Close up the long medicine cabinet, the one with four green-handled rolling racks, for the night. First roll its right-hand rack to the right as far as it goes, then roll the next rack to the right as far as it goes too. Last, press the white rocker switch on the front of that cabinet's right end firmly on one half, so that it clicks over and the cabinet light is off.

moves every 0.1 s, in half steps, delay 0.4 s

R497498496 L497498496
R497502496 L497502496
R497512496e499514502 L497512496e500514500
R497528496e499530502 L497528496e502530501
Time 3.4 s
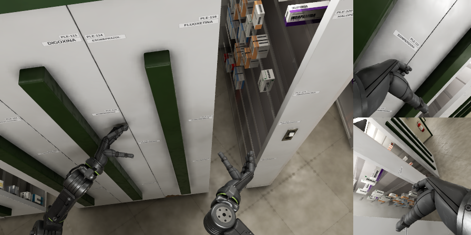C566 R525738325482510598590542512080t513490603i518589604m503590605r489590602l476588586e554734220 L441759346596512524523511403080t513510603i518411604m503411605r489410602l476412586e361809278

R497544496e499546502 L499544497e502546501
R499556497e501554503 L499556497e501556498
R499562497e503558504 L499562497e500560496
R497560496e503556504 L497560496e499558497
R497554496e501554503 L497554496e498554499
R497554496e501554503 L497554496e500556500
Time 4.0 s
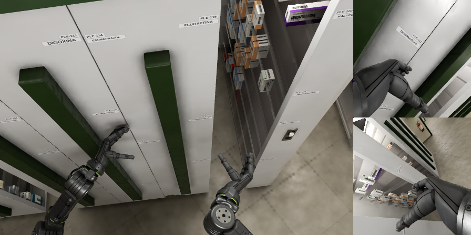C566 R525744325482510598590542512080t513490603i518589604m503590605r489590602l476588586e554741220 L441765345596512524523511403080t513510603i518411604m503411605r489410602l476412586e361816278

R497552496e499554502 L497554496e500554500
R499552497e499552502 L498552499e502554501
R499550497e499552502 L498552499e500552500
R499550497e499552502 L497550496e500552500
R497550496e499552502 L497552496e500554500
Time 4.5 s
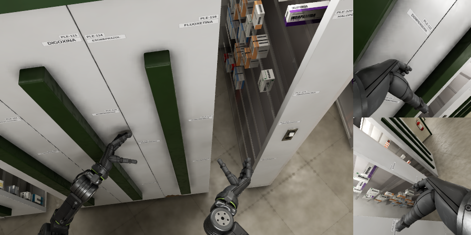C566 R525756325482510598590542512080t513490603i518589604m503590605r489590602l476588586e555753220 L441777345596512524523511403080t513510603i518411604m503411605r489410602l476412586e361828277

R497550496e499552502 L497550496e500552500
R497542496e497548501 L499542497e501548503
R497530496e496538500 L499530497e502536505
hold
hold
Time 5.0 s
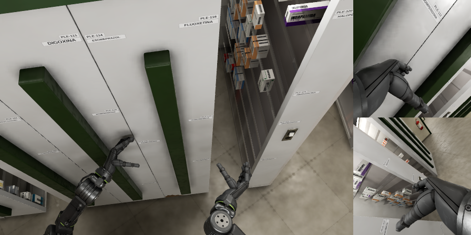C566 R525768325482510598590542512080t513490603i518589604m503590605r489590602l476588586e555764220 L441789345596512524523511403080t513510603i518411604m503411605r489410602l476412586e361839277

L497498496
hold
hold
R495506502503498508500 L495498496505500504500
R490514506506496516500 L494496495509500513500
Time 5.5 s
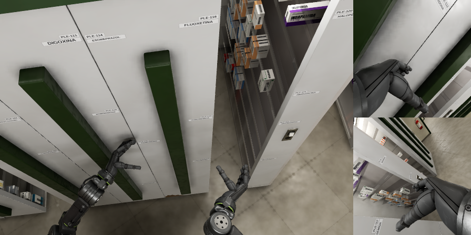C566 R525773325482510598590542512080t513490603i518589604m503590605r489590602l476588586e554769220 L441794346596512524523511403080t513510603i518411604m503411605r489410602l476412586e362844278

R482528516511494534500 L489494490520500527500
R474540523514490551500 L483492490530502540500
R466556530515488571500 L476492486539502554500
R460566534515486586500 L469490486547502564500
R454576536512488596500 L465490486552504573500
R448580535507488603500 L460492486556504579500
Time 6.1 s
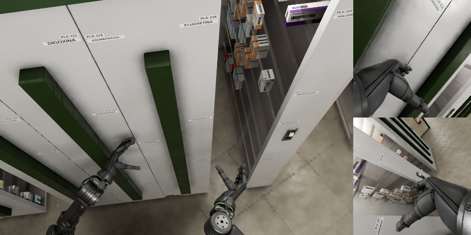C566 R523776327479504598584552516080t513490603i518589604m503590605r489590602l476588586e557775224 L440793345595520525521520404080t513510603i518411604m503411605r489410602l476412586e358841278

R444584535501488606500 L457492488557506585500
R442584534494490608500 L454494489557506585500e436418481
R441584532487492607500 L451494492557506586500
R440584529481492606500 L448496493557506586500
R440584529474494603500 L446496497557508586500
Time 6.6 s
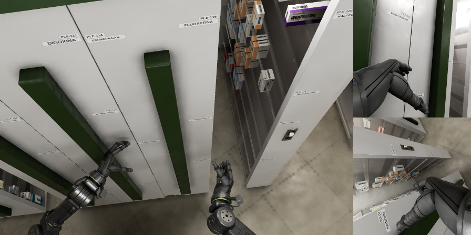C566 R515790335476479595533590528080t513490603i518589604m503590605r489590602l476588586e564798235 L433793343577552537499558419080t513510603i518411604m503411605r489410602l476412586e345827277

R438586528468494600500 L445498499554508587500
R436586527463496598500 L445496499554508587500
R434584527460496594500e472598544 L445496499553510589500
R432580523457498590500 L447496499551512588500
R430576522455498587500 L449496500550512586500
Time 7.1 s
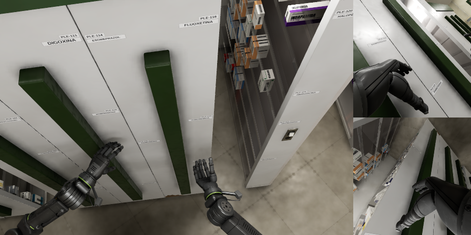C566 R503807342490476597458589518080t513490603i518589604m503590605r489590602l476588586e562813243 L422793343539569561453572449080t513510603i518411604m503411605r489410602l476412586e333812272

R431572520454498580500 L451494501546512581500
R435566520453498571500 L455494501542510575500
R443554517458498560500 L461494499535510567500
R452544513464498547500 L470496499529508556500e487474481
R465532508473498534500 L477496498521506541500e492476485
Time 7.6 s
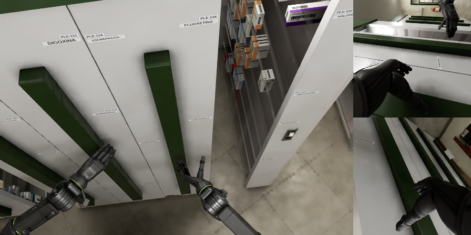C566 R489826348497502600410544496080t513490603i518589604m503590605r489590602l476588586e555834252 L410792344504553584412542478080t513510603i518411604m503410605r489410602l476412586e327802266

R476522504483500523500 L486498498513504528500e495484491
R486510502490500513500 L492498498508502517500
hold
R498500499
L499500497
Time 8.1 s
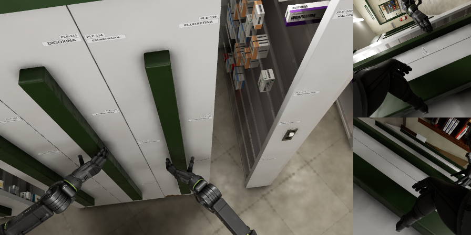C566 R478837352490527596401505488080t513490603i518589604m503590605r489590602l476588586e547844257 L402790345491532595401505489080t513510603i518411604m503410605r489410602l476412586e324796262

hold
hold
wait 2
R500498496 L500498496
hold
hold
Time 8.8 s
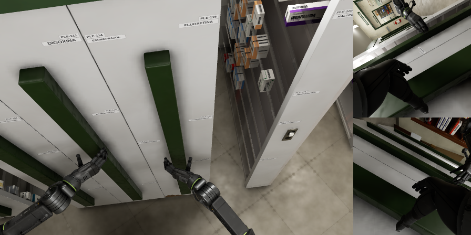C566 R477838352489529595401500488080t513490603i518589604m503590605r489590602l476588586e547845258 L402790345490529595401500490080t513510603i518411604m503410605r489410602l476412586e324796261

hold
R499498497
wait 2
R497498507t500505501i500495501m500495500r500495500l500497502 L499498506t500496501i500505501m500505500r500505500l500503502
R494496517 L499498515
R494498531t500504501i500494501m500495500r500495500l500497502 L498498528t500496501i500506501m500505500r500505500l500503502
R494498537t500506500i500495500m500495500r500495500l500496502 L496500536t500494500i500505500m500505500r500505500l500504502
R495498535i500495500m500495500r500495500l500496502 L495500533t500494500i500505500m500505500r500505500l500504502
R495498529t500504500i500496500m500495500r500495500 L497498525i500504500m500505500r500505500
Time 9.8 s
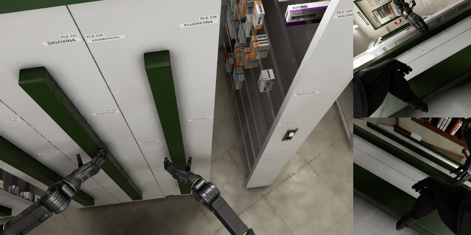C566 R477838353489529595401500488079t513494604i518585605m503586605r490586602l476586587e546845259 L402790346490529595401500490080t513507604i518415605m503414605r490414602l476414587e325796262

R498498519t500505500i500496500m500495500r500495500l500497501 L498498514t500495500i500504500m500505500r500505500l500503501
Rt500505500i500496500m500495500r500495500l500496502 L498496508t500495500i500504500m500505500r500505500l500504502
Rt500505500i500496500m500495500r500495500l500501499 Lt500495500i500504500m500505500r500505500l500499499
R502498501499500502500t500502500i500500499m500495500r500495500l500502499 Lt500498500i500504500m500505500r500505500l500497499
R504498502i500499500m500499500r500499500l500494502 Li500499500m500501500r500505500l500506502
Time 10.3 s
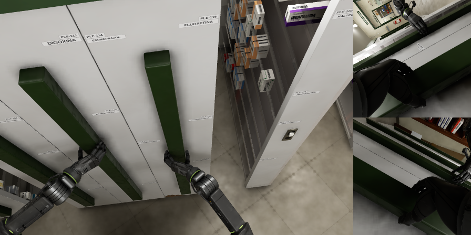C566 R476838361489530595401500488064t513501605i518577606m503578605r490578602l477581589e542846264 L401790353490529595401500490065t513500604i518423606m503422605r490422602l477419589e327796265

R510498502t500517500i500492501m500496500r500498500l500492503 Lt500483500i500507500m500504500r500502500l500508503
R519498502t502532495i500483500m500492499r500496500l500492503 Lt501467495i499516499m500508499r500503500l500498499
R530498503t503541490i499477498m500487498r500494500e515488492 Lt503457490i499522498m500512499r500506500l500505502
R544498505r500493500l500492503 L498500499m500512498l500507502
R557498507t503540489i499476497r500494500 Lt503460489i500524497m500515498l500501500
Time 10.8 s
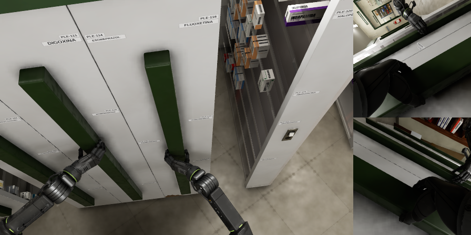C566 R476838361488530595401500488058t513504605i518575605m503576605r490575602l477579590e542846264 L401790353490529595400500490058t513497604i518426605m503425605r490426602l477422590e327796265

R569498508r500494500l500499500 Ll500501500
R582498510 Ll500508503
R589500509r500494500l500499500
R591500509l499501499
R589498509l500486505
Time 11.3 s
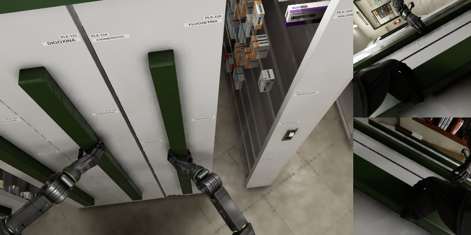C566 R482838362488530595401502487056t514510605i517578605m503578605r489578602l477584588e545844262 L400790353490529595400499490055t513493605i518425605m503425605r489424602l477419589e327796265

R589498509 Lt502458488l500506502
R587498508
R587500508
R586500510t503538488i500475498l500492503 L500500500
R586500510
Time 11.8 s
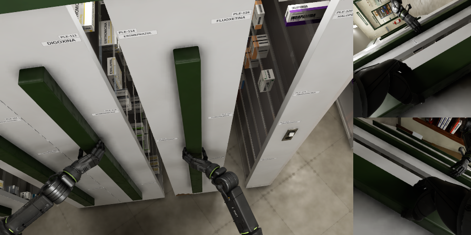C566 R498838363488530595401501488056t513510605i517578605m503578605r489579602l477582588e548842258 L401790353490528595400499490056t513495605i518427605m503426606r489426602l477421590e327796265

R584500509
R584500509
R582500508
R579500506
R573500505
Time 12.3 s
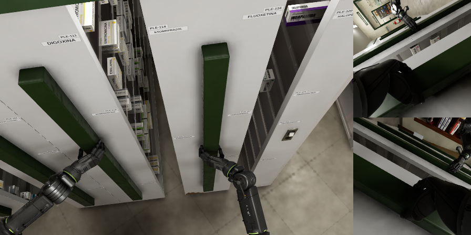C566 R515838365488529595401501487056t513509605i518578605m503578605r489578602l477581589e550841256 L401790353490528595400499490056t513495604i518427605m503426606r489426602l477421590e327796265

R565500507t503539488l500493503 Lm501513498l499504501
R557500505
R551500504t503539489i499477498m500487499
R543500503l500502499
R535500501l500503498 Ll500504501
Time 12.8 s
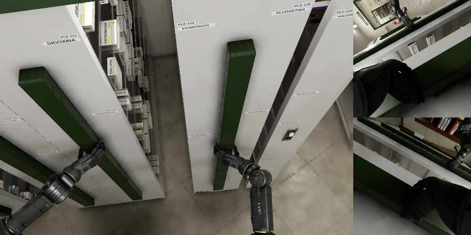C566 R529838367488529595401501487056t513508605i518577605m503577605r489577602l477581589e550839258 L401790353490528595400499490056t513495604i518427605m503426606r489426602l477422590e327796265

R530500501t504540488l500503499
R529500500l500503498
R526500501
R524500500i500476498m501485498l499500500
hold
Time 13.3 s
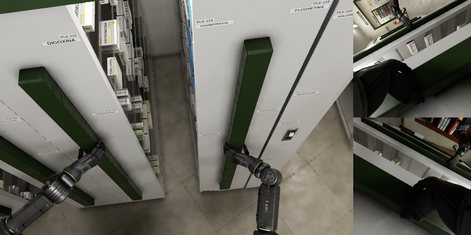C566 R538838367488529595401500487056t512509605i517577605m503577605r489578602l477585587e549838260 L401790353490529595400499490056t513495604i518427605m504426605r489426602l477423590e327796265

Rt504537489i500473498r501493501l500499501
hold
hold
R505500498t502519497i499486501m500491500r500496500l500498501 L504498500
R502500496t499500500i499500500m500499500r499500500l499500500 L509498500
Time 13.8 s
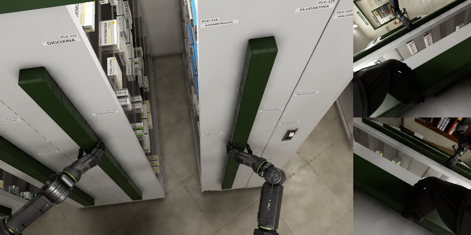C566 R540838368488529595401500487056t513511605i518580605m503580605r489580602l476588586e549837261 L401790353490529595400500490056t513495604i518426605m504426605r489426602l477423590e327796265

R501500494t500499500i500501500m500501500r500501500l499501499 L519498502
R503500488t500499500i500502500m500502500r500502500 L530498503
R504500478t500499500i500502500m500502500r500503500 L543498503t503456489i499520498m500511498r501506500l499502501
R508502468t500499500i500503500m500503500r500503500l500501499 L557500505
R515502458498504508500t500492499i500504500m500508500r500506500l500501500 L574500506i499519497r500505500l500505501
R526502455497508516500t501484498i500507499e518512449 L585498507
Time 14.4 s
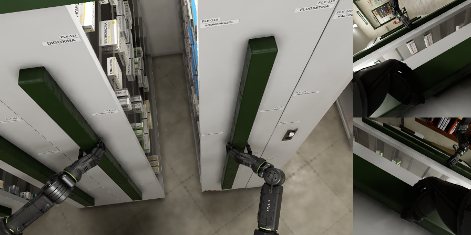C566 R540838367489529595401500488061t513508605i517581605m503581605r489581602l476588586e550837260 L402790353490529595401500490056t513497604i518429605m504428605r490428602l477425591e328796266

R544498459494518532500t501481497r500505500 L596498508r500505499l500503501
R563494470489526546500t500490499i500502500 L602498508
R575490482488532558500 L602500508
R579488493486534567500t500502501 L598500508
R579486497486534573500 L593498509e564488537
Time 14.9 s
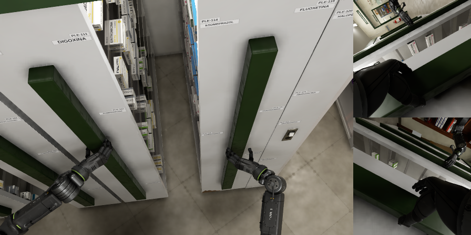C566 R542837359491530595401492493080t513491603i517589604m503590605r489589602l477588586e553839251 L411790354490529595401500489056t513500604i517431605m504430605r490430602l477429592e335795272

R577486501485534575500 L588498506
R576486503486534577500 L583498506
R574486506489534579500 L579498506
R574488506492534582500 L577498505
R576490507494534583500 L577498505
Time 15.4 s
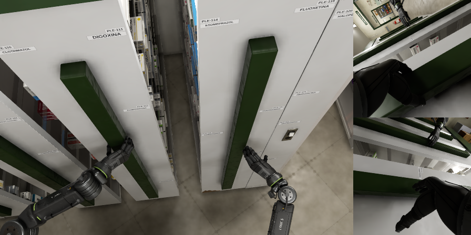C566 R559835357497538593417448519080t513489603i517589604m503590605r489590602l476588586e554841246 L431790356490529595401499490056t514499604i517430605m504430605r490430602l477427592e348793280

R581492507496534584500 L580498504
R582496508500536584500 L582498505
R582500510505536584500 L578498504
R579504511510536582500 L573498504
R572506512513534575500 L567498503501500498500
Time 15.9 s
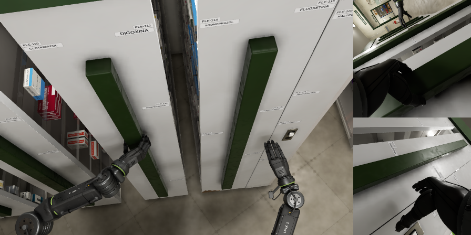C566 R574832359495542591467413538080t513489603i517589604m503590605r489590602l476588586e553843246 L445790358490529595401499489056t514499604i517430605m504430605r490430602l477427592e361792285

R563508512517532568500 L556498502
R550508510517530559500 L546498502
R540508510515526547500 L536498499
R525506507512520535500 L527498499
R514502504509514522500 L523498498t502455489i500520497m500510498r500506500
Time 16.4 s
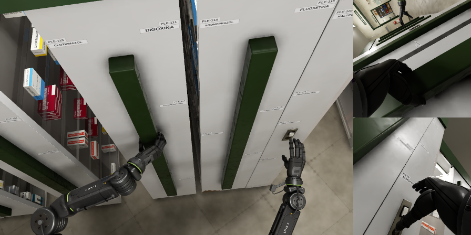C566 R590833361496532594529410532080t513489603i517589604m503590605r489590602l476588586e549848249 L458790359490529595401499490056t514498604i517430605m504429605r490429602l477427592e373792288

R504500500506508511500 L519498498
L519498498
R501498498
hold
R503500499
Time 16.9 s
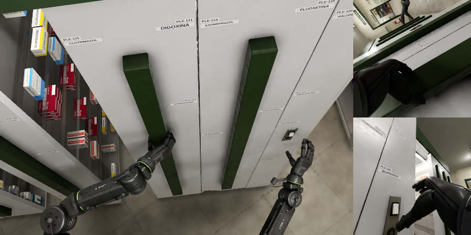C566 R597834363501524597555419519080t513489603i517589604m503590605r489590602l476588586e544852255 L465790360490529595401499489056t513498604i518430605m504429605r490429602l477426592e379791288

L512498497
L514498498
hold
R504502497
R503502499t504503501i500502499 L512498497
Rt528520502i501508497m500507499r500502499
Rt547545491i503521488m500517496r499510496l498503498
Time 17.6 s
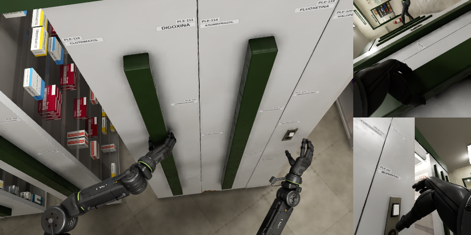C566 R596833363502523597555419518080t513489603i517589604m503590605r489590602l476588586e543852255 L465790360490529595401500489056t514499604i518430605m504430605r490430602l477427592e380791289

Rt543567474i504528480m500531486r498517492l495506496
R504502497t512573461i504523481m500529483r497525485l492510491
Rt488554468m500515490r497517488l493510490
Rm500506494r498510492
Rt494509494i499500500m500501499
Rt497496504i495482514m500483511r500494505l499500500 L514498498
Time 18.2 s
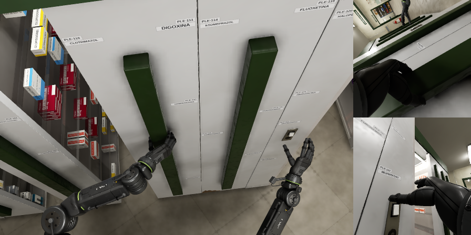C566 R596833363502523597555419518065t561531595i520608594m503609600r488601598l474591584e543852255 L465790360490529595401500489056t514499604i518430605m504430605r490430602l477427592e380791289

Rt493483510i492456523m500442515r502458517l501485510
Rt482472510i494435517m501418487r505425499l508449510
Rt472466500i498448505m502436464r506429465l513436485
Rt472463496i501469498m501472465r504461455l510454467
Rt476463496i500485497l508484469
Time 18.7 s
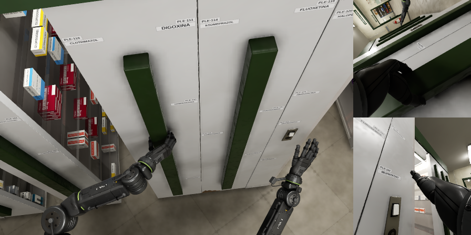C566 R596834363502523597555419518017t552580568i518606595m503614597r486613590l467600575e543852255 L465790360490529595401500489056t514499604i518430605m504430605r490430602l477427592e380791289

Rt479464493m500498494l503498486
Rt480463492i500491498m500499498r500500497
R505506503t480463491i499492498m500500498l500500498
R505512509t489462486m500500498
R503522517t491473495i498499499
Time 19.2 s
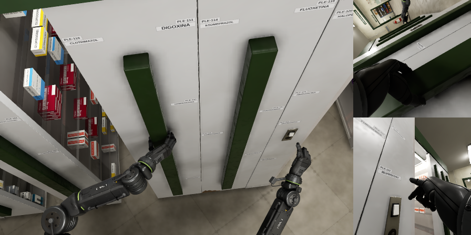C566 R596833363502523597555419518000t541574576i513551607m505537567r492534557l481533553e543852255 L465790360490529595401500489056t514499604i518430605m504430605r490430602l477427592e380791289

R502532528t495491499i498499499
R499534535t497496499i499498499
R499530539i499499500
R498522532t498499500
R502514519i500498500
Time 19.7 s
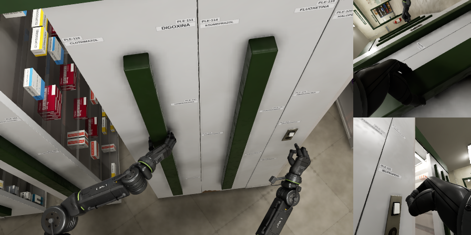C566 R596836365502523597555419518000t522539567i514543605m505536563r492534555l481533550e541852259 L465790360490529595401500489056t514499604i518430605m504430605r490430602l477427592e380792289

hold
hold
R503502499t499501500
hold
R503502499 L512498497t501464494i499514498m500506499r500504500l500501500
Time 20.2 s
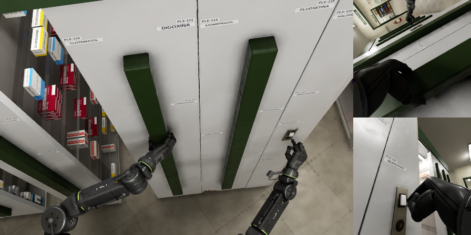C566 R595840371502523597555419518000t519536568i514541605m505536563r492534555l481533550e538848267 L465790360490529595401500489056t514499604i518430605m504430605r490430602l477427592e380791289

R503502508 L508498497t500487500i500505500m500502500r500501500
R501504516 L503498495t500501500i500499500m500499500r500499500l500499500
R501504521 L502498490t500501500l499497500
R497500521 L501498483t500501500i500498500m500498500r500498500l500499500
R496496518 L501498470i500497500m500497500r500497500l500498499e492494498
R493494514i500499500 L501498456t500502500i500492500m500492500r500492500l500495498
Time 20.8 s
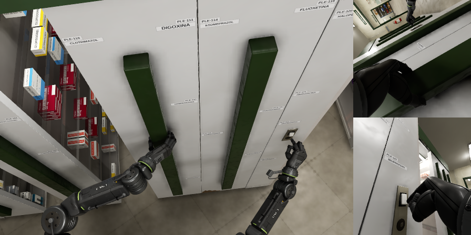C566 R596841373502523597555419518000t518537568i514540605m505536563r492534555l481533550e538847269 L465790360490529595401500490059t514501604i518430605m504429605r490429602l477427592e380792289

R490494511 L497498445t500506499i500487500m500488500r500489500l500491496
R489498506i500503501 L493500439t499508498i500488500m500485500r500488500l499489495
R491498491 L488500437t499505499
R492496474 L481500436i500495499r500494500l500496498
R494490455i499504501 L475500435t500499501r500496500
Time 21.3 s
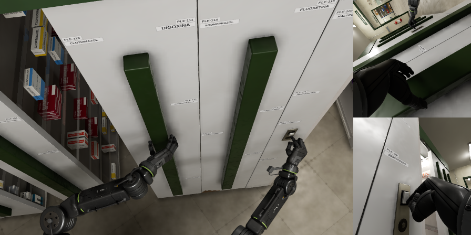C566 R597841376502523597556419518000t518537568i515536603m505536563r492534555l481533550e537841274 L466790353490529595401500490073t513507604i518420606m504421605r490421602l477420590e378791288

R499484436e514562429 L469498435
R501478419i499502501 L469496439
R497476412i500501500 L466496451
R491476416i500501500 L469498468
R488478428 L474500479
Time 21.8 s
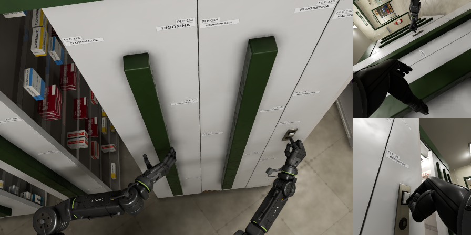C566 R595841372502524597555419519000t518537568i515538604m505536563r492534555l481533550e538849266 L462790341490529595401500489080t513511603i518412605m504410605r490410602l477412586e371790287

R487482443i500501501 L484500488
R491486458
hold
R497494488
hold
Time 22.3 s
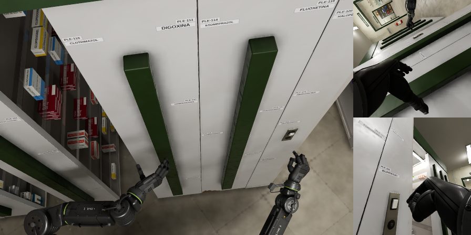C566 R594837355502524597555419519000t518537568i515540604m505536563r492534555l481533550e543857246 L457790334490529595401500490080t513511603i518412605m504410605r490410602l477412586e365790286

hold
hold
hold
hold
L496498498
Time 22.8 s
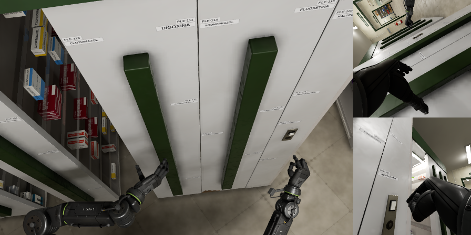C566 R594836352502524597555419518000t518537568i515540605m505536563r492534555l481533550e544858243 L456790334490529595401500489080t513511603i518412605m504410605r490410602l477412586e365790286

hold
hold
R497496496 L497498496
hold
hold
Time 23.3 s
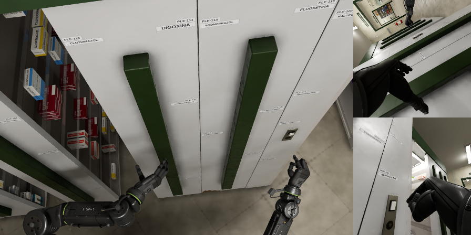C566 R594836352502523597555419518000t518537568i515540605m505536563r492534555l481533550e544858243 L456790334490529595401500489080t513511603i518412605m504410605r490410602l477412586e365790286

done
